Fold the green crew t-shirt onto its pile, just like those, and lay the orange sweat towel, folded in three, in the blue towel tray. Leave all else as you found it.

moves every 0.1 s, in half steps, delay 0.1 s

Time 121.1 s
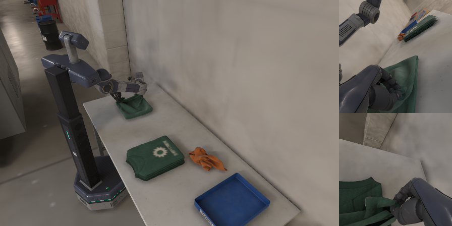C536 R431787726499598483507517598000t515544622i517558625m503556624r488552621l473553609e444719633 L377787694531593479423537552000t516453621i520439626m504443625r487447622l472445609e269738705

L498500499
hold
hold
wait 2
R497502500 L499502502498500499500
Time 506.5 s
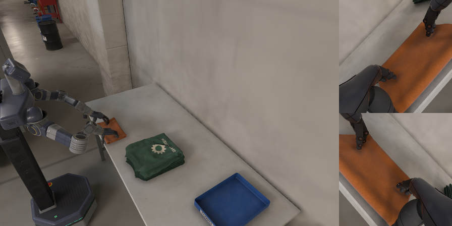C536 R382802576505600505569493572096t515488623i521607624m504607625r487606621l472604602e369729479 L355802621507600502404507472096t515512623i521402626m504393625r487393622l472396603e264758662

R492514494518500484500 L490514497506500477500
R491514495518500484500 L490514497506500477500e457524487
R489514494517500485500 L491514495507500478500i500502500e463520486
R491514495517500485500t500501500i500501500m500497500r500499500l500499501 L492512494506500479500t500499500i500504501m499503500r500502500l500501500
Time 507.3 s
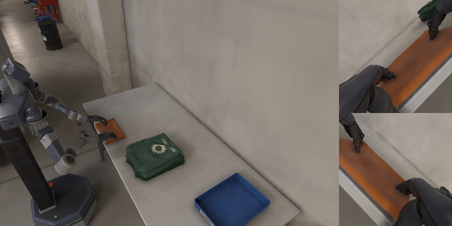C536 R380806575526593527565462566096t515490624i521604625m504605625r487604621l472602603e348753465 L353806619537592511411538474095t515511623i520404627m504397625r487396622l473401605e248767656

R490502497505500494500t500503500i500496500m500495500r500497500l500499500 L494504495502500494500t500497501i500498500m500501500r500507500l499502501
R492502497504500495500t500502499i500497500r500496500l499500500 L494504495502500494500t500490503i501500500m500501501r500507500l500502501
R492502497505500497500t500495499l500501500 L492502494502500494500t500495501i501500499m500504500r500504500
R491502498505500497500i500497499m500495500r500494500l500495503 L492502494502500494500i501500499r500504500l500501500
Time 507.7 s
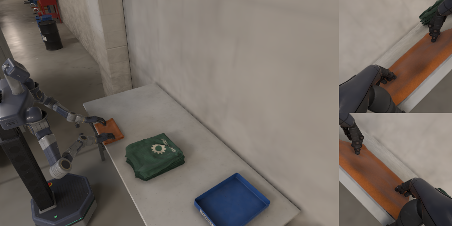C536 R379807574530590531563457565087t515497624i520598626m504601625r487598621l472600604e342757463 L352807618542590512414544475087t515503626i521403627m504400626r487403622l473404607e245769654

R490502497504500495500i501495499m500495500l501495503 L492502494502500494500i500501499m500504500
R490502497505500494500i501494499m500495500r500494500l501492503 L492500497503500492500t500497499i500503499m500505500r500504500l500503501
R491500495507500495500i500497499m500495500 L492500497502500491500t500498499i500504500m500505500r500504500
R492500497507498495500i500495500m500495500r500494500l500496502 L494500495501500493500t500494500i500505500m500505500r500504500l499502501
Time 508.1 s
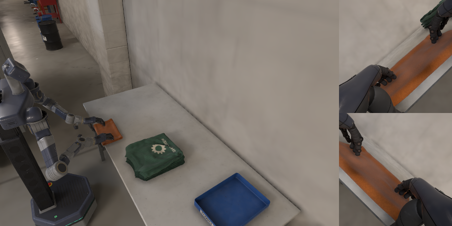C536 R377807574534587535561451563087t515493624i521594625m504596625r487592621l473592608e335761462 L351807617547587514416549476081t515501625i521406625m504405625r487407622l473410609e242770653

R492500497505498494500i500494500m500495500e479508494 L493500492502500494500t500496500i500506500m500505500r500504500l499500500
R490500497504500495500i500494500m500495500r500495500l499498500 L492500494502500494500t500495500m500505500r500504500l499502500
R490498497505500497500i500494500m500495500 L494498495501500493500t500496500i500505500m500505500r500504500
R491498498505500497500i500494500m500495500e482506496 L494498495501500493500t500496500i500505500m500505500r500504500
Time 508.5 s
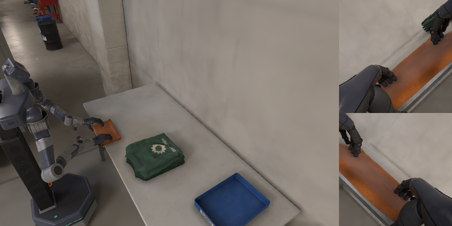C536 R375807573537585538558447561081t515493624i521589625m504590625r487587621l473588609e329763461 L350806616552584515419554476070t515496625i521411625m504410625r487411622l473414610e240771652

R496500499502500497500t500505501i500497500m500499500r500497500l500498500e496500499 L495500496t500496500m500504500
Rt500520502i500491500m500496500r500497500l500497500e502500501 L497500498501500498500t500487500i500507500m500503500r500505500l499500499
Rt501534500i500484499m500492499r500497500 L498500499t501474497i500514499m500507499r500505500l499501498
R498500499t501537497i500481498m500490499r500497500l500498500 Lt502473496i500515499m500509499r500506500l499502498
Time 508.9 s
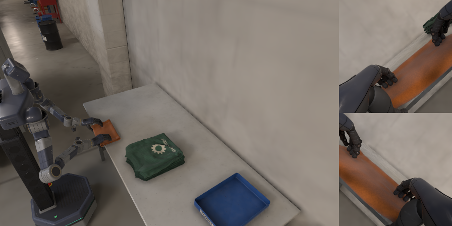C536 R375806573539583540557444560056t515511626i521581625m504584625r487583621l473584609e328763461 L349806615554583516421556477050t515483625i521419625m504416625r487417622l473418611e240771651

Rt502528495i500482498m500490499r500495500l500496500 Lt501484497m500509499r500508500l500505498
Rt501523493i499481497m500487499r500490501l500491500 Lt500492499i500507500r500509500l500507499
Rt500517494i499482497m500485499r500483501l500484500 Lt499498500i500504500m500504501r500508500l500507500
Rt499509497i500487499m500489500r500485500l500485500 Lt499498500i500504500m500503501r500506500l500506500
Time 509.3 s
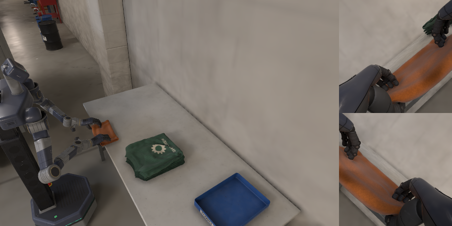C536 R374806573539583541557444560034t517523624i521570624m504573624r487576622l472577609e328763460 L349806615554583515421556477037t516477624i521426625m504424624r487425622l473424609e239771651

Rt498502499i500493499m500494500r500489500 Lt499498500i500503500r500505500
Rt498501500i500495500r500493499l500495500 Lt499498500m500502500r500505499l500503500
Ri500495500r500494499l500497500 Lt499498500
Rt498501500i500496500m500497501r501497499 Lt499499500
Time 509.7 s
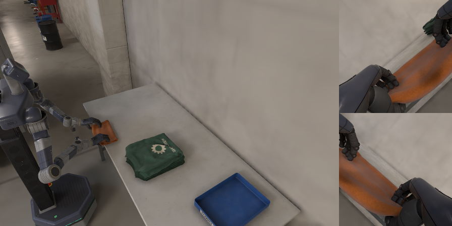C536 R374805573539582541557443560032t517519624i521565625m504567625r487565622l472561609e328763460 L349805615555582515421557477038t516480624i521427625m504426625r487430622l472430609e240771651

Rr501497499l500498500 Lr500504500l500501500
Rl500498500
Rt498501500m500497500r500498499 Lt499499500
Ri500497500 Li500501500
Rt498501500l500499500
Rr500499500 Lt499499500
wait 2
R502508497t498500500i500499500m500499500r500501500l500502501 L500502503t499500500i500499500m501500500r500501499l500499500
R501500496t498495500i500508501m500508501r500510500l499513502 L498498503t499506500i500494500m500495500r500493500l500494501
R500496497t499490500i500518500m500516500r500515500l499520501 L497496500t499511500i500488500m500489500r501488500l500486501
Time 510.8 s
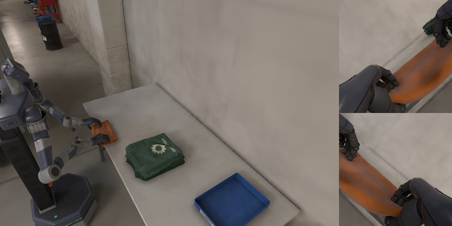C536 R374804573539583541557444560035t516518624i521567626m504568626r487568622l472564611e329762460 L349805615554583515421556477041t516482625i521426625m504425625r487429622l472429610e239771651

R500494497t499503500i500506499m500505500r500506499l500512499 L497492500500500503500t499503500i500497500m500497500r500493500l500490500
R501492498496500505500t500498500i500510499m500508499r500508499l502509498 L499488502498500506500t500507500i500491500m500493500r500489499l500488499
R503492502492500507500t500493500i500510499m500510499r500511500l502510499 L502488504497500510500t500506500m500494500r500491499l500491499
R503490505490500510500i500511500m500511500 L506486502496500515500
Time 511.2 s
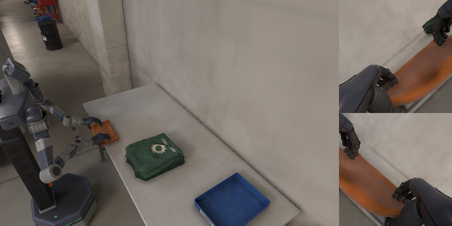C536 R375803573536585538559448562054t515513625i521582625m504581625r487582622l473582610e334759460 L349803615550585515418552476061t515491625i521415626m504415625r487415622l472412609e241770652

R505488507487500513500t500499500i501500500m500501500r500501500l500503499 L507486501495500516500t500502500i500499500m500498500r500498500l501499500
R505486504486500512500t500497500i500502500m500502500r500502500l500504499 L506486502495500516500t500502500i500499500m500499500r500499500l500499500
R502486504487500510500 L504486501495500516500i500499500m500499500l500499500
R500492503492500507500 L502492501497500510500
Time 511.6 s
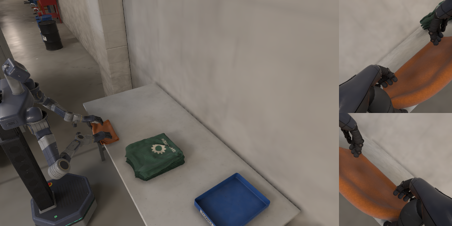C536 R375801574528591529563460566065t515507625i521587625m504587625r487587622l473590609e347751463 L350801616539592511412540474067t515494625i521413625m504413625r487412621l472410609e246769654

R499496502498500503500
hold
hold
R498500499 L498498499500500500500
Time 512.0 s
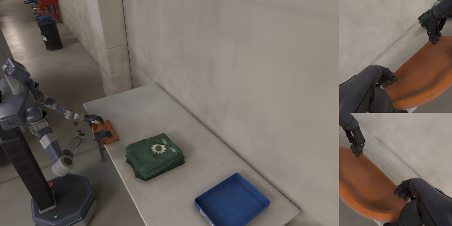C536 R375800574527592528564461567067t515506625i521588625m504588625r487588622l473591609e349750464 L350801616538592511412539474068t515495625i521412625m504412625r487412621l472409609e247769654

hold
L498500499
hold
hold
hold
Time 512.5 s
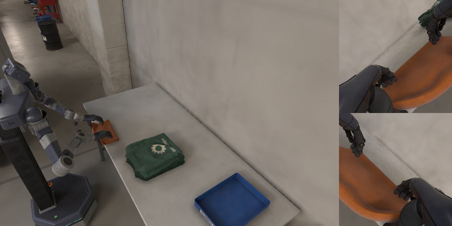C536 R375801574527592528564461567067t515506625i521588625m504588625r487588622l473591609e349750464 L350801616537592511411539474068t515495625i521412625m504412625r487412621l472409609e247769654

R497498500501500498500t500503500i500498500m500498500r500498500l500498500 L497498500501500498500t500499500i500502500m500502500r500502500l500503500
Rt500505500i500497500r500494500l500494500 Lt500497500m500501500r500506500l500506500
R497496498502500497500t500502500i500496500m500497500r500497500l500497500 L497496498501500496500t500486500i500508500m500504500l500505500
Rt500503500m500499500r500495500l500495500 L497496498501500496500t500497500i500505500m500505500r500505500l500504500
R497498498502500497500t501515499i500492500m500495500r500496500l500496500 L494498498501500496500t500498499i500505500m500505500r500503500
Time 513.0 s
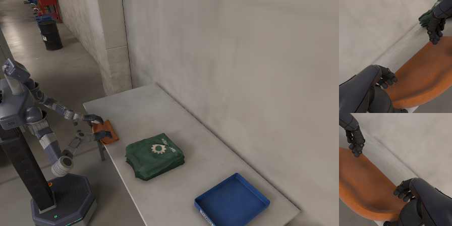C536 R375800574528591529563459566061t515509625i521584625m504585625r487584622l473585609e347751463 L350800615539591511412541475054t515487625i521418625m504416625r487418621l472416609e246769654

R496498499502500497500t500504500i500495500m500495500r500495500l500494500 Lt500498499i500504500m500505500r500505500l500504500
R497500498502500497500t500504500i500495500m500495500r500496500 L497500500501500496500t500497500m500505500
R497500498504500498500t499502500i500495500m500495500r500495500l500496500 L496500499t500496500i500505500m500505500r500505500l500505500
R497500498504500498500m500495500 L496502499501500496500t500496500m500505500
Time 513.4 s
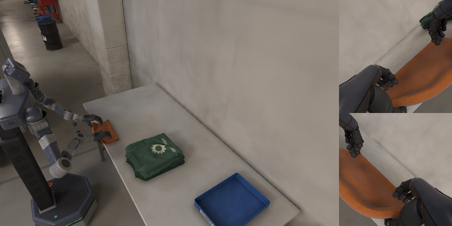C536 R375800573530590531562457565049t516516625i521578625m504580625r487578622l473580609e344753462 L350800615542590512414544475049t515486624i521422625m504421625r487422621l472419609e244769654

R497502498502500497500t500504500i500495500m500495500r500495499l500495500 Lt500496500i500505500m500505500r500505500l500505500
R495502496502500497500t500504500i500496500m500495500 L494502498502500497500t500496500i500504500m500505500l500504500
R494502495502500497500i500498500m500499500r500495500l500495500 L492502497501500496500t500496500i500505500m500505500r500505500l500505500
R494502495502500497500t501515497i500493499m500496499r500495500l500496500 L491502498501500496500t500496500i500504500m500504500
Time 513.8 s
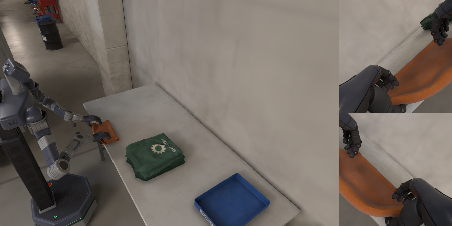C536 R374801573532589533561454564037t515521624i521572625m504574625r487572621l473574609e341754461 L349800615545589513415546475038t515481624i521428626m504428625r487428621l472426609e243770653

R494502495502500497500t500504500i500495500m500495500l500495500 L491502498501500496500t500496500i500505500m500505500r500505500l500505500
R494502495504500495500t500503500r500496500 L491502498501500496500t500496500i500504500m500504500
R494502495505500497500t499500501i500497500m500496500r500495500l500495500 L492502497501500496500t500495500i500505500m500505500r500505500l500505500
R494502495504500498500i500496500m500495500 L494502498501500496500t500495500m500504500r500504500
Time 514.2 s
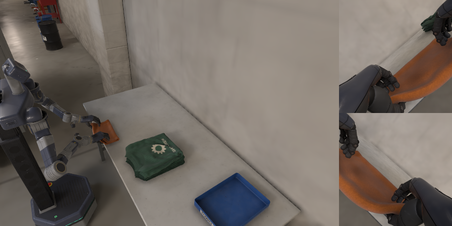C536 R374801572534587535560451563026t515527624i521567625m504569625r487568621l473569609e336757459 L348801615547587513416549476029t515477624i521433626m504433625r487433621l472430609e240769653

R495502493502500497500t500503500i500496500r500495500l500495500 L493502499501500496500t500495500i500505500m500505500r500505500l501505500
R494502495502500497500t500504500i500496500m500496500 L491502498501500496500t499495500m500504500r500504500
R494502495502500497500i500497500m500495500 L491502498502500497500t499495500l500503500
Rt500508498i500496499m500498500r500496500l500497500 L494502498502500497500t500496499i500503499r500504500l500504500
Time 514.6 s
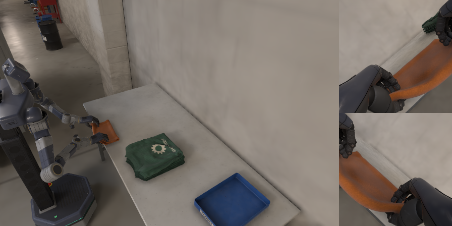C536 R373801571536585537559448562018t515531624i521562625m504564625r487562622l472564609e331758458 L346801615550585514418552476017t515471625i521438626m504438625r487438621l473436609e239769653

R497500500501500498500t502520493i500489497m500495498r500496500l500496500 Lt501485495i500509497m500504498r500507500l500507500
Rt503527489i500485495m500493497r500496500l500496500 Lt502478492i499514496m500507498
R498500499t503524489i499486495l500497500 Lt502479492i499512496m500507498l500504500
Rt503525488i499484494m501493498r500498500l500498500 Lt503475489i499516494m501508497
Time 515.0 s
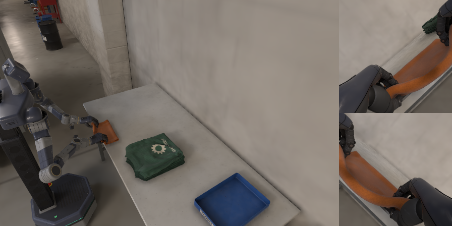C536 R372802571537585538559447561005t516540622i522559625m504560624r487558622l472560609e331759458 L346802614551585515419553477005t515463622i521442625m504442624r487445622l472442609e239769653

Rt503525487i499483493m501493497r500498500l500498500 Lt504473487i499517493m501508496r500502500l500502500
Rt503526487m501492497r500498500 Lt504473487i499518493m500509497l500502500
Rt503526487i498482493r500498500l500498500 Lt504473487r500503500l500502500
Rm500492497 Lt504472486i501519492m500509496l500502500
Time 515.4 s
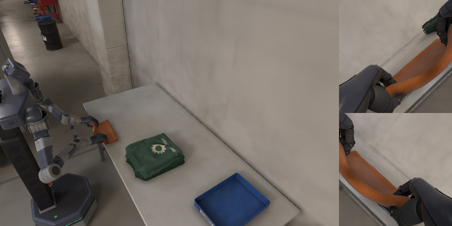C536 R372802571537585538559447561003t516541622i522559625m505559624r487556622l472557609e330759458 L346802614551585515418553477003t514462622i518443625m503443625r487446622l472445609e239769653

Rt503527487i498481493m500491497r500498500 Lt505471486i502520492m501510496r500503500l500502500
Rl500499500 Ll500502500
Ri499480492r500498500l500499500 Li497520492
Rt503528486m500490496r500498500l500498500 Lt502470485m501511495r500503499l500502500
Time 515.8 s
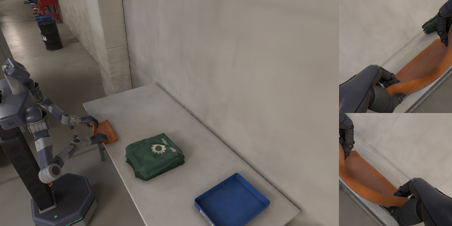C536 R372802571537585538559447561003t516541623i521559625m504559625r487554622l472556609e330759458 L346802614551585515418553477002t517462623i528445625m504443625r487448622l472447609e239769653

Lt503469485
Ri499479492r501498499 Li496520491m501511495
Rt504529485 Lr501503500
Rm501490496l500499500 Li496521491l500501500
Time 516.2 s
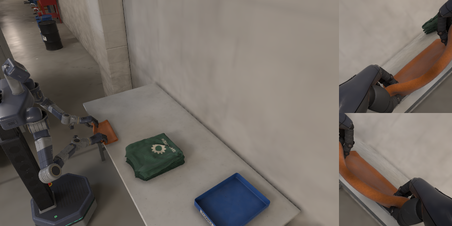C536 R372802571537585538559447561003t517540623i523558626m504558625r488553622l472554609e331759458 L346802614551585515419553477002t517461623i527445625m504443626r487449622l472449609e239769653

Rt503530485m501490496r500498500 Li492519492m500512495
Lr500502499
Lt504468484i494520491r500502499
Ri496479491m500489495l501499500 Ll501501500
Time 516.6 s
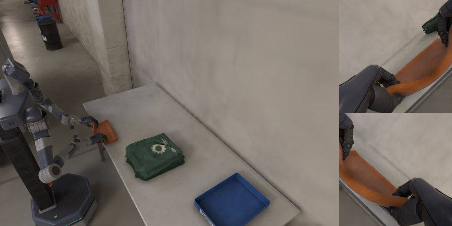C536 R372802571537585538559447561003t517540623i524558626m504558625r487552622l472553609e330759458 L346802614551585515419553477002t516462623i527446626m503444626r487450623l472450609e239769653

R500498500 L500498500i493520491m502512495
R502490501t502531484r500498499 L502490501r500502499
R506480502499500502500 L505480504499500502500
R508470503 L508472506i496522490m500512494r500502499
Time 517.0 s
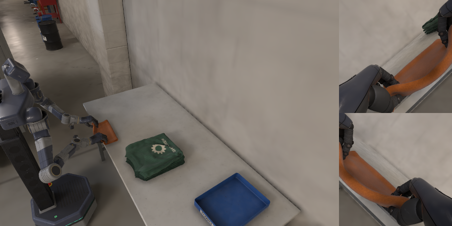C536 R373800571537585538559447561002t518540623i526557626m503558625r487552622l473552609e333757458 L347800615551585515418553476002t515462623i524445626m505445626r487451622l473450609e239769653

R509464507499500502500 L509464507499500502500t504467483
R512460507498500503500 L511458509499500504500
R514456508496500502500e554462509 L513456510499500504500l500501500
R515456510496500502500e554458512 L515456510499500504500
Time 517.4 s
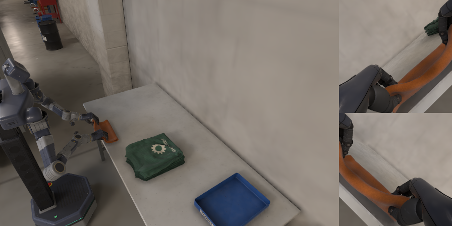C536 R376793572535586536560450562002t518540623i526557626m503557625r487551622l473552609e342751459 L349792617548586514417550476002t514462623i520444626m503446626r487452621l473451609e243768655

R517456511498500503500 L517456511499498504500
R518456509498500503500 L517458511499500504500
R518456509496500502500 L516458512499500504500
R519458512495500503500 L517458514498500506500
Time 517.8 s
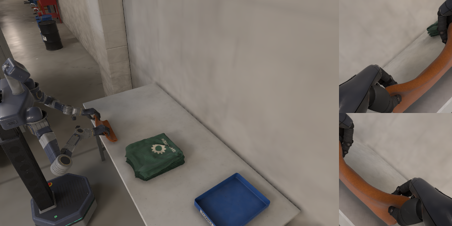C536 R380782575532588534561453564002t518540623i526557626m503557625r487551621l473552609e353741462 L354782619545588513415547476002t514462623i520444626m503446626r487452621l473451609e249766657

R519458512495500503500 L517458514498500506500
R519458512496500502500 L517458514499500504500
R517458514498500503500e535444520 L517458514499498504500e540472521
R517458514498500503500 L516458515499498504500
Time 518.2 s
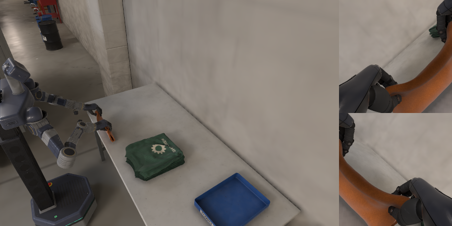C536 R384774578530590531562457565002t518540623i526556626m503557625r487551621l473552609e361729466 L357774622541590512413543475002t514462623i520444626m503446626r487452621l473451609e258761661

R519458515496500502500 L518458516499500504500
R518458516496500502500 L516458518499500504500
R518458516495500503500 L516458518499500504500
R518458516 L518460516499500504500
